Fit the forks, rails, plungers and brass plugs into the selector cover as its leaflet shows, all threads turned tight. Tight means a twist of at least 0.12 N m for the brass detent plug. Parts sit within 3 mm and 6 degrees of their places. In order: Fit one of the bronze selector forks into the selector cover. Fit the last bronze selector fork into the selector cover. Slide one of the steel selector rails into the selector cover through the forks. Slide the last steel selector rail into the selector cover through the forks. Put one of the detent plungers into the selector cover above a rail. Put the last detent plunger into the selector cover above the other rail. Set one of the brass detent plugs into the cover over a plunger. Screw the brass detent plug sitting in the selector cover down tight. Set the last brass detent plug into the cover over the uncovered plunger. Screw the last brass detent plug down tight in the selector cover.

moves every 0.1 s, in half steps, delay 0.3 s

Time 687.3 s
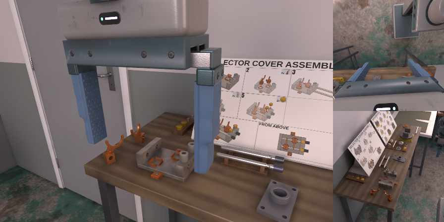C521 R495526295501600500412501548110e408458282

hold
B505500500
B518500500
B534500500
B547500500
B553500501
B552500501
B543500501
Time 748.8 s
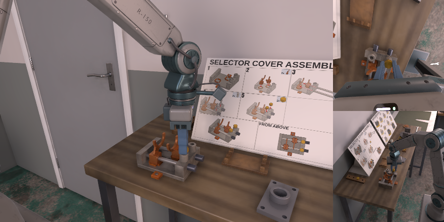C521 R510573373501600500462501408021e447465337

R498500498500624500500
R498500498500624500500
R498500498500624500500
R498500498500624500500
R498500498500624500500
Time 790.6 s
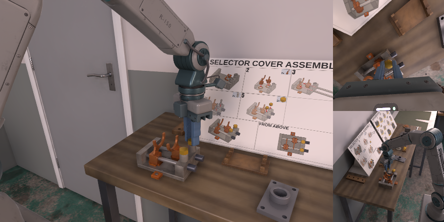C521 R517574384501600500542500409021e458469337

R500500500500616500500
R500500500500618500500
R500500500500618500500
R500500500498618500500
R500500500498618500500
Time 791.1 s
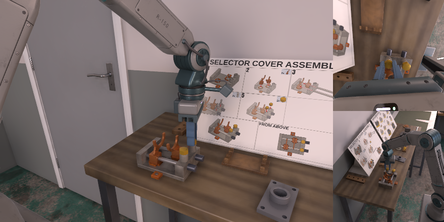C521 R517574384501600501460501408021e455469341

R500500500500618500500
R500500500500618500500
R500500500500618500500
R500500500500618500500
R500500500500618500500
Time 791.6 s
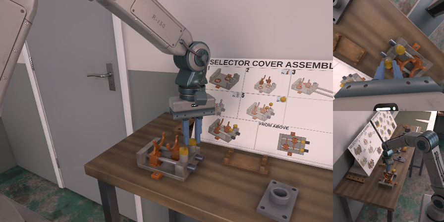C521 R517574384501600501400501490021e452469346

R500500500500618500500
R500500500500616500500
R500500498500616500500
R500498498500618500500
R500498498500618500500e481506531
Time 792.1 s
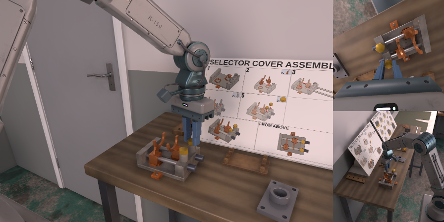C521 R516574384501600501443500582021e449469351

R500498498500618500500
R500498500500618500500
R500498500500618500500
R500498498500618500500
R500498498500618500500
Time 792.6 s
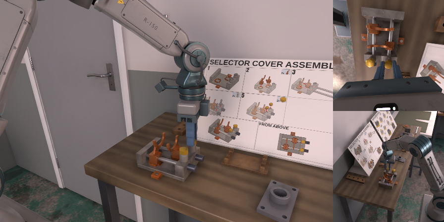C521 R516574384501600501544499590021e445471358

R502498498500618500500
R502498498500618498500
R502496498500618498500
R502496498500616500500
R502496498500606500500
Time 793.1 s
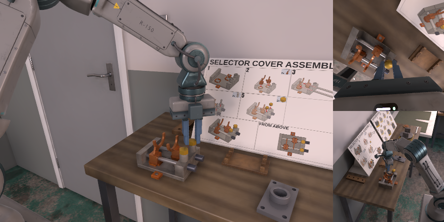C521 R516574384501600501600499494021e440474367

R502496498500594498500
R502496498500578498500
R502496498500564500500
R502496498500554500500
R502496498500544498500
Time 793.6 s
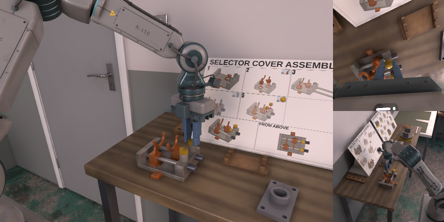C521 R516575384501600501563500422021e437478374

R500496498500530498500
R500496498500514500500
hold
hold
R500496498500504500510
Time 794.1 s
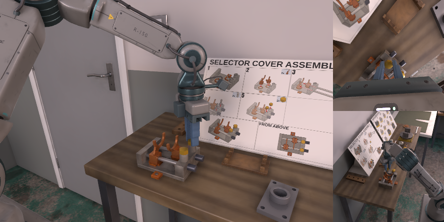C521 R516575384501600501532500405023e435481378

hold
hold
hold
hold
hold
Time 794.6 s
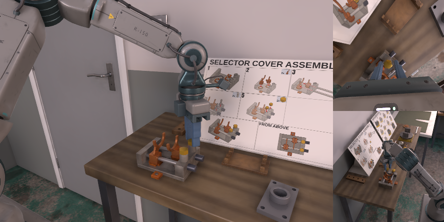C521 R517574384501600501530501405033e435481378

R500482500
R500462500500496500500
R500432500500478500500
R498412500500458500518
R500406500498442500500
R500414500498432500500
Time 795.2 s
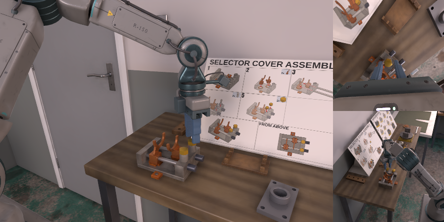C521 R517570384501600501531500405033e434479377

R500434500500436502500
R500454498500446502500
R500478500500462500500
R500496502500478500500
hold
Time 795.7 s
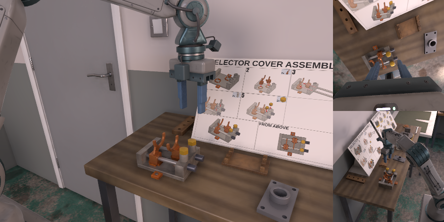C521 R516549384501600500572500431051e431471365

R500502498500498500500
hold
hold
hold
hold
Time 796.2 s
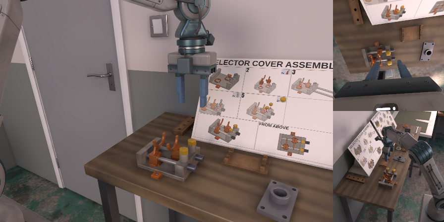C521 R516546384501600501584499446051e432469363

hold
hold
hold
hold
hold
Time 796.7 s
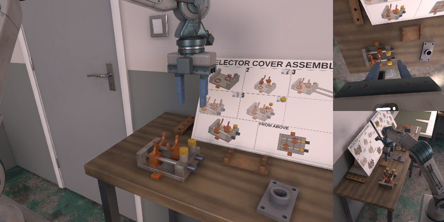C521 R516546384501600501584499446051e432469363

hold
hold
hold
hold
hold
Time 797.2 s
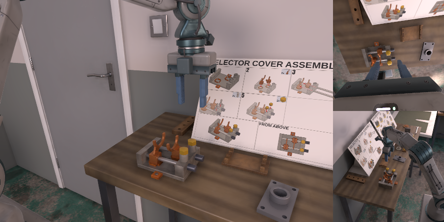C521 R516546384501600501584499446051e432469363

done
